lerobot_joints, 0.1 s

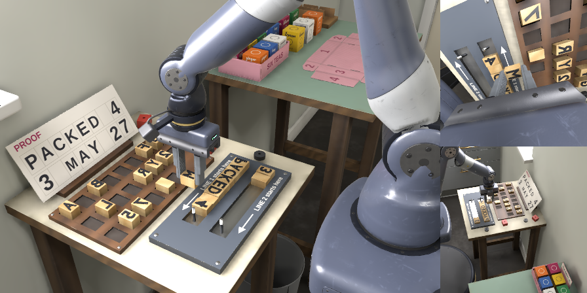R joints -13 32 102 0 46 -76, 440 90 62, 1 0 -100, 100 -1 1, 33. Torso joints 459. Base. Camera 37 655 607, 42 -71 -57, -86 -50 -1
{"j1.pos": -13.3, "j2.pos": 31.9, "j3.pos": 101.9, "j4.pos": 0.0, "j5.pos": 45.9, "j6.pos": -76.4, "grip.pos": 30, "t1.pos": 459.2, "forward.pos": 0.0, "left.pos": 0.0, "turn_left.pos": 0.0}

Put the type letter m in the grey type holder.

{"j1.pos": -9.8, "j2.pos": 26.6, "j3.pos": 111.1, "j4.pos": -0.2, "j5.pos": 42.3, "j6.pos": -79.6, "grip.pos": 21, "t1.pos": 459.2, "forward.pos": 0.0, "left.pos": 0.1, "turn_left.pos": 0.0}
